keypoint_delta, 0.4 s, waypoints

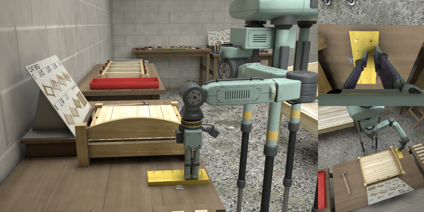R 96 449 873, 0 100 0, 8 0 -100, 16. Base. Camera 489, 0 26 96, 100 1 0

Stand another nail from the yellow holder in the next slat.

R500505500502499484499499516
